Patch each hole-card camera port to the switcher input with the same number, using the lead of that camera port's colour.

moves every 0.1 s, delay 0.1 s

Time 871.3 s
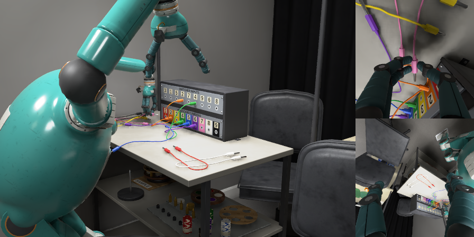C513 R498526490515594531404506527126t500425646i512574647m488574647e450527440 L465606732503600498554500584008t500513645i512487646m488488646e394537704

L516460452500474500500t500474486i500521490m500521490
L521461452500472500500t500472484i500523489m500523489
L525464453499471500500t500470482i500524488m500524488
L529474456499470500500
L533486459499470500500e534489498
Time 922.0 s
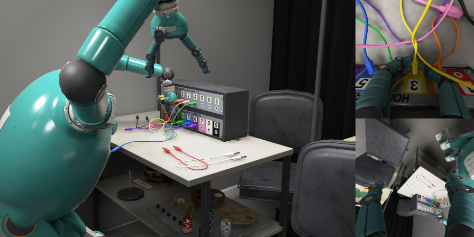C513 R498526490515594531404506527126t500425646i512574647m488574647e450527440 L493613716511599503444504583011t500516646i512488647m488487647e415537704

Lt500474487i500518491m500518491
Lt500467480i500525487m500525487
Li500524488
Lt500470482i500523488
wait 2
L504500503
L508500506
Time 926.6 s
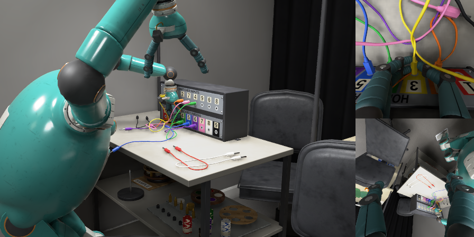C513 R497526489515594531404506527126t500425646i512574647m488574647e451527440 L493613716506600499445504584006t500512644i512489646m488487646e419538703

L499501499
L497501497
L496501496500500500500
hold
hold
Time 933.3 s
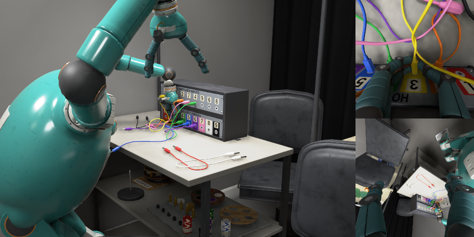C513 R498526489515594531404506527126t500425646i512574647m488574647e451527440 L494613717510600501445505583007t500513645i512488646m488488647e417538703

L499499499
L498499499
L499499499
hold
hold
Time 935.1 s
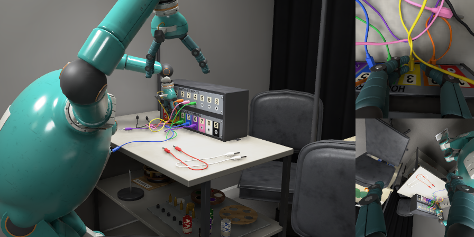C513 R498526490515594531404506527126t500425646i512574647m488574647e451527440 L492608718511599502444505583020t500519646i512482647m488481646e412536704

L485477497
L484479489500497500500t500503500i500497500m500497500
L482483484499485501500
L481489481499471502500
L480495479500463502500
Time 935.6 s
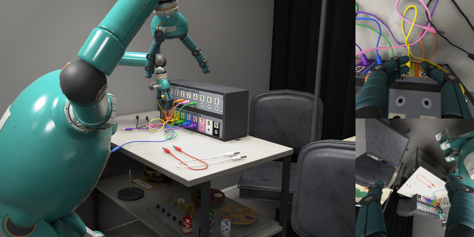C513 R498526490515594531404506527126t500425646i512574647m488574647e451527440 L483596715511599503437505577024t500522646i512480647m488480646e402535704

L479498479500460502500
L481500483499463502500
L484502486499468502500
L487502489499474502500
L489502491499480502500
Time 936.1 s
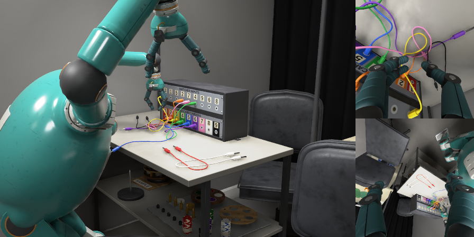C513 R498526490515594531404506527126t500425646i512574647m488574647e451527440 L472595705503600507402502521026t500522646i512479647m488479646e395535703

L493501494499486501500
L496501496500491500500
hold
hold
hold
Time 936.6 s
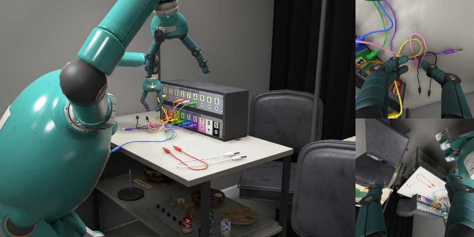C513 R498526490515594531404506527126t500425646i512574647m488574647e451527440 L468596702500600507400500497026t500522646i512479647m488479646e394535703

L502502497499498500500t500495500i500505500m500504500
L504505494498494500500
L508510490497490500500t500498500i500501500m500501500
L510515487497486500500t500493498i500505499m500505499
L509522488497485499500t500499500i500501500m500502500
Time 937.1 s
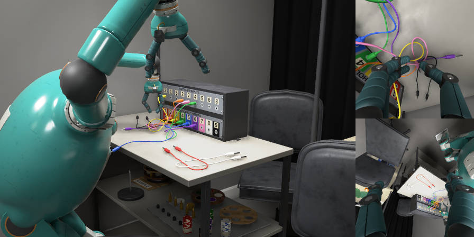C513 R498526490515594531404506527126t500425646i512574647m488574647e451527440 L470598700500600505401500489019t500518646i512483647m488482646e396535703

L506527491497487499500t500494498i500504499m500504499
L501527498498492499500t500502501i500499501m500500501
L498524504
L497518506t500503501
L498514507
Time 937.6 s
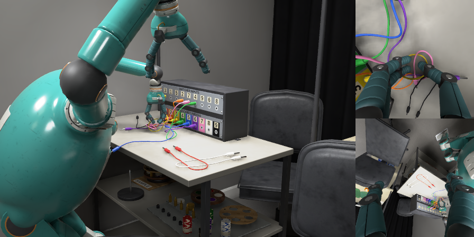C513 R498526490515594531404506527126t500425646i512574647m488574647e451527440 L473611697500600500405500470014t500516645i512484647m488484647e400537704

L499509506
L499505503
L499502501
L500501501
hold
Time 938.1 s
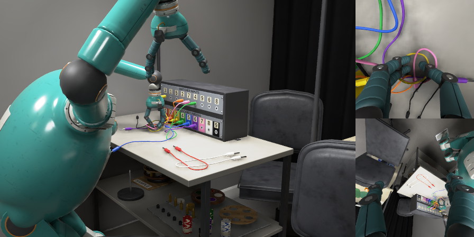C513 R498526490515594531404506527126t500425646i512574647m488574647e451527440 L472616699500600500405500470016t500517646i512484647m488484647e400538704

hold
L499501504
L498503508
L497504509
L497504509
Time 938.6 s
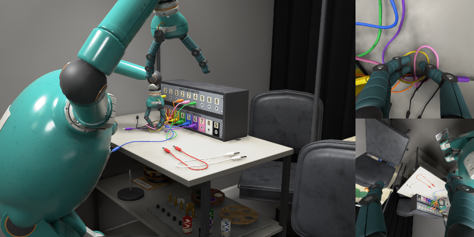C513 R498526490515594531404506527126t500425646i512574647m488574647e451527440 L472616701500600500405500470016t500517646i512484647m488484647e399538704

hold
hold
L500500500
Lt500495500i500506500m500506500
hold
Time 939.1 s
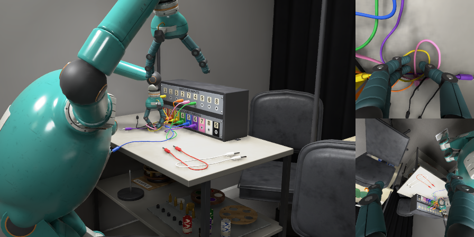C513 R498526490515594531404506527126t500425646i512574647m488574647e451527440 L471617703500600500405500470015t500517646i512484647m488485647e399538704

Lt500495500i500507500m500506500
Lt500495500i500507500m500506500
Lt500495500i500507500m500506500
Lt500495500i500507499m500506499
Lt500494500i500507499m500507499
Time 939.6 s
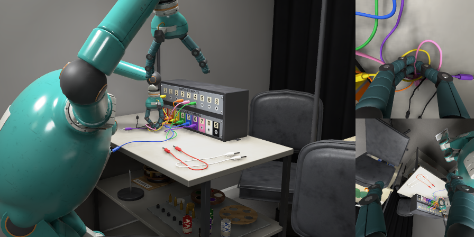C513 R498526490515594531404506527126t500425646i512574647m488574647e451527440 L471617703500600500405500470000t500510646i512493648m488493647e399538704

Lt500494499
Lt500497499i500503499m500503499
Lt500485492i500513494m500512494
Lt500474484i500522488m500521488
Lt500467477i500527483m500527484
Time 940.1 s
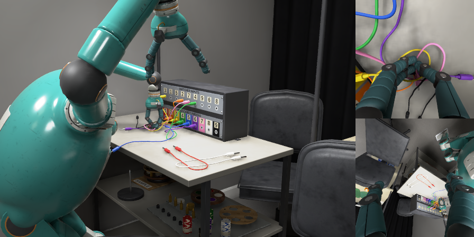C513 R498526490515594531404506527126t500425646i512574647m488574647e451527440 L471617703500600500405500470000t500507646i512497648m488496647e399538704

Lt500472481i500522486m500521487
Lt500489493i500505495m500506495
Lt500507500i500489500m500491500
Lt500512501i500485501m500487501
Lt500515502i500484502m500486501
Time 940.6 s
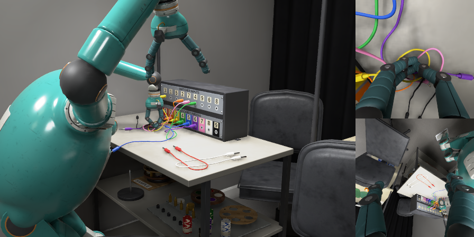C513 R498526490515594531404506527126t500425646i512574647m488574647e451527440 L471617703500600500405500470000t500505643i512496645m488495645e399538704

Li500487501m500488501
Lt500503501i500491501m500492501
hold
L500502501t500499500i500498500
L500504501i500501500m500499500
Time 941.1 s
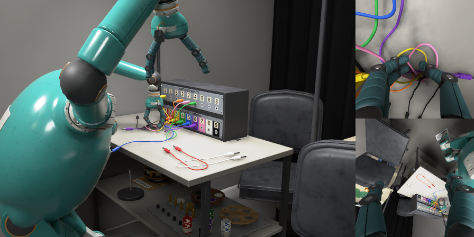C513 R498526490515594531404506527126t500425646i512574647m488574647e451527440 L471617703500600500405500470020t500517646i512480647m488481647e399538704

L500505501i500504500m500501500
L500505501i500505500
Lm500502500
Lm500502500
Lm500502500
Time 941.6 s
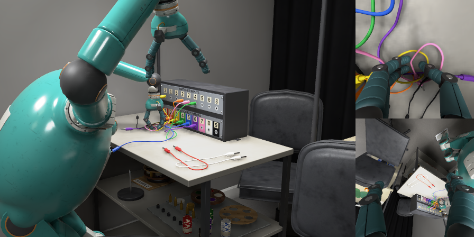C513 R498526490515594531404506527126t500425646i512574647m488574647e451527440 L471619703500600500405500470016t500517646i512484647m488482647e399538704

Lm500502500
Lt500499500i500501500
L500501500t500495500i500505500m500506500
hold
Lt500495500i500506500m500506500
Lt500495500i500506500m500506500
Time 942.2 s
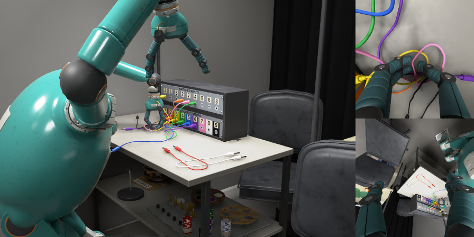C513 R498526490515594531404506527126t500425646i512574647m488574647e451527440 L471619703500600500405500470010t500514646i512487647m488486647e399538704

Lt500495500i500506500m500506500
Lt500495500i500506500m500506500
Lt500494500i500506500m500507500
Lt500493499i500507499m500507499
Lt500491496i500508497m500509496
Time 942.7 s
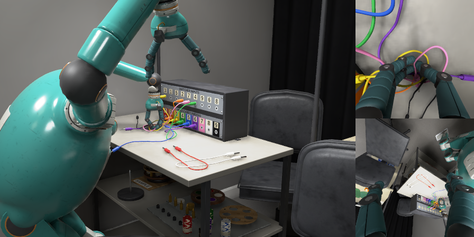C513 R498526489515594531404506527126t500425646i512574647m488574647e451527440 L471619703500600500405500470000t500509647i512493648m488493648e399538704

Lt500478488i500518491m500519490
Lt500468479i500526485m500527485
Lt500467478i500527484m500528484
hold
Lm500524485
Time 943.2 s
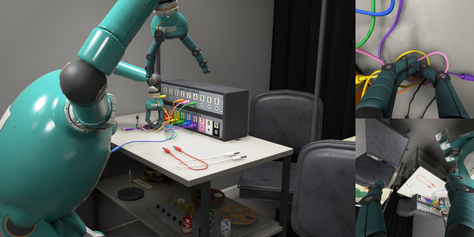C513 R498526490515594531404506527126t500425646i512574647m488574647e451527440 L471619703500600500405500470000t500505645i512497647m488498647e399538704

hold
hold
L500499498500504501500
L500496494500509501500
L502493489500515500500
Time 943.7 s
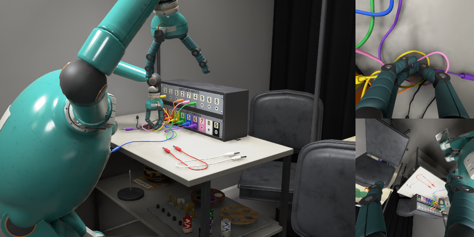C513 R498526490515594531404506527126t500425646i512574647m488574647e451527440 L471619703500600500404500471000t500505645i512497647m488499646e399538704

L503492485501521500500
L504493481501526500500
L504495477501530500500
L503498474501532500500
L501502473501531500500
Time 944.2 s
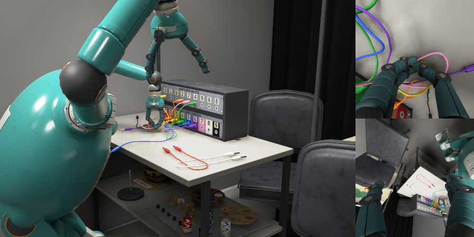C513 R498526490515594531404506527126t500425646i512574647m488574647e451527440 L472616694500600502401500515000t500505645i512497647m488500646e400538704

L498503474500525500500
L495503475500517500500
L492503476500508500500
L491504477
L491504480500500500500
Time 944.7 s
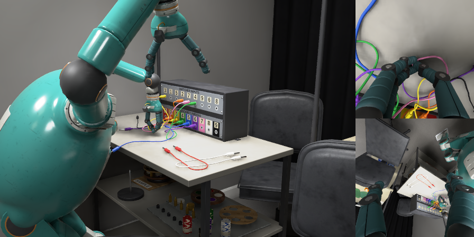C513 R498526490515594531404506527126t500425646i512574647m488574647e451527440 L470617680501600503415500552000t500505645i512497647m488500646e402538704

L491503484
L492503488
L494503490
L496502493
L498501496
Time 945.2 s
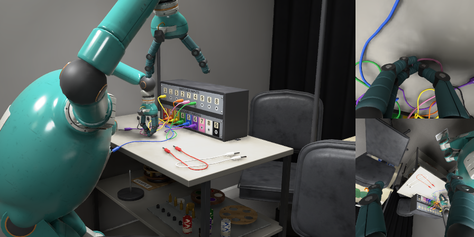C513 R498526490515594531404506527126t500425646i512574647m488574647e451527440 L466619672501600503415500552000t500505645i512497647m488500646e402538704

L499500498
hold
hold
L500500500
hold
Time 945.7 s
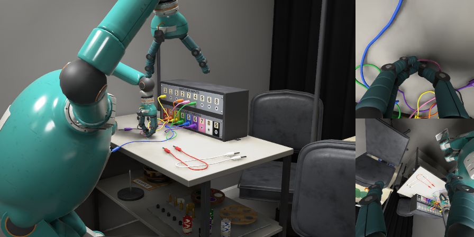C513 R498526490515594531404506527126t500425646i512574647m488574647e451527440 L465619671501600503415500552000t500505645i512497647m488500646e402538704

hold
hold
Lt500473482i500522487m500519488
Lt500488492i500509494m500506495
Lt500506499i500493499m500490500
Lt500513500i500487500m500484500
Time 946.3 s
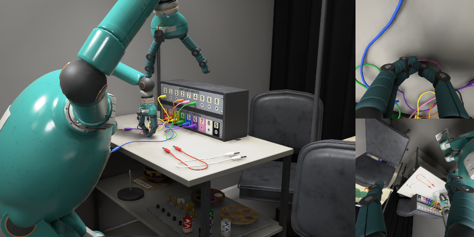C513 R498526490515594531404506527126t500425646i512574647m488574647e451527440 L465619671501600503415500552000t500505645i512496646m488499645e402538704

Lt500515501i500485501m500482501
Lt500517503i500484502m500480503
Lt500519505i500492501m500477505
Lt500522506i500499500m500474507
L500498500t500529506i500498500m500465507
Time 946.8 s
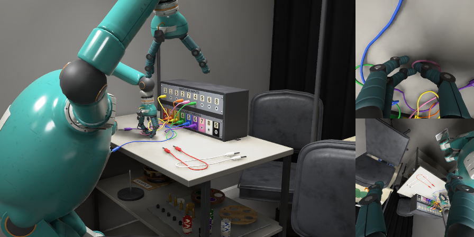C513 R498526490515594531404506527126t500425646i512574647m488574647e451527440 L465619671501600503415500552000t500506640i512481646m488498640e402538704

L500495500t500531506m500462506
L500490501500494500500t500503500m500495500
L499486504501483500500t500492499m500509499
L498485508502474499500t500489499m500513499
L498487513502468499500
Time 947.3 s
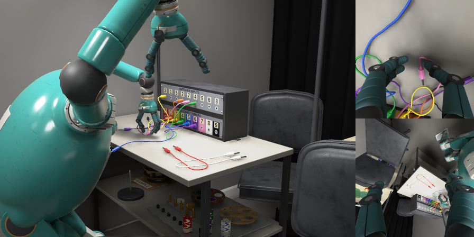C513 R498526490515594531404506527126t500425646i512574647m488574647e451527440 L465614672501600504407499537034t500527646i512479646m488473647e401537704

L497490515501469500500m500504500
L498494515501474500500
L498496512501480500500
L498498508501487500500
L499499504501493500500
